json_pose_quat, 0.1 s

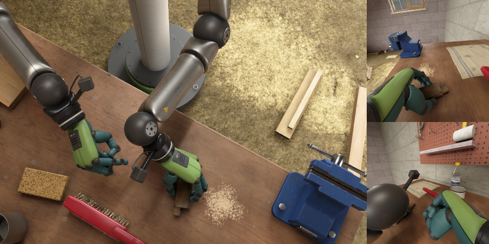R 654 120 984, 6 72 -70, 95 18 26, 0, tips 21 44 80, 18 48 124, 6 44 74, -10 40 66, -22 39 60. L 694 271 902, 51 5 -86, 3 -100 -4, 35, tips 17 -22 124, 24 -72 125, 7 -72 125, -10 -43 56, -22 -42 51. Camera 740 266 1766, -25 -3 -97, -20 98 2
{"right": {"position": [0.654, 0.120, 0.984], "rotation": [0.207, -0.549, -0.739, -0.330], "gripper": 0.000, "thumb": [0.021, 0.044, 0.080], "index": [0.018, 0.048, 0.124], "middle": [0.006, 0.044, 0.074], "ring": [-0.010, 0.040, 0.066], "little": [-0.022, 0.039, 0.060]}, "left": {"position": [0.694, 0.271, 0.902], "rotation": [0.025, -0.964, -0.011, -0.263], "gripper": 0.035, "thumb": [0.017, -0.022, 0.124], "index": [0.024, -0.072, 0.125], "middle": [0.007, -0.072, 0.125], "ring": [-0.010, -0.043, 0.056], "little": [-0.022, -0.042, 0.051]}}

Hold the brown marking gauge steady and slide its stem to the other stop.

{"right": {"rotation": [0.206, -0.549, -0.739, -0.330], "thumb": [0.022, 0.045, 0.080], "index": [0.018, 0.047, 0.125]}, "left": {"position": [0.699, 0.270, 0.899], "rotation": [0.036, -0.963, -0.049, -0.262], "gripper": 0.020, "thumb": [0.018, -0.040, 0.120], "index": [0.023, -0.063, 0.123], "middle": [0.006, -0.063, 0.123], "ring": [-0.010, -0.044, 0.055]}}
